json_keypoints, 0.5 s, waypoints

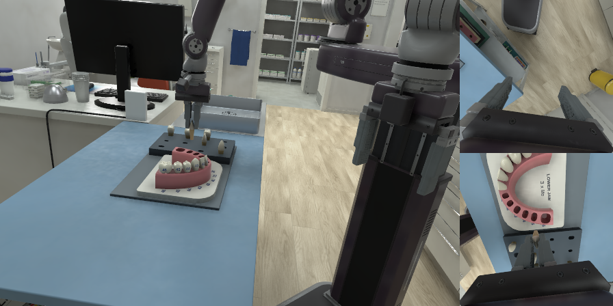R 433 -362 141, 0 0 -100, 80 -59 0, 14. L 419 230 250, 0 0 -100, 0 100 0, 94. Base. Camera 873 443 439, -54 -75 -39, -82 56 8
{"right": {"points": [433.6, -361.2, 261.0, 419.4, -351.4, 141.0, 447.1, -371.9, 141.0]}, "left": {"points": [419.0, 229.5, 370.3, 418.7, 286.6, 250.3, 418.7, 172.6, 250.2]}, "base": [0.0, 0.0, 0.000]}

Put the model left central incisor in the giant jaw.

{"right": {"points": [442.7, -258.2, 251.5, 433.1, -253.0, 131.6, 450.2, -263.5, 131.4]}, "left": {"points": [418.7, 230.4, 370.2, 418.6, 287.4, 250.2, 418.6, 173.4, 250.2]}}
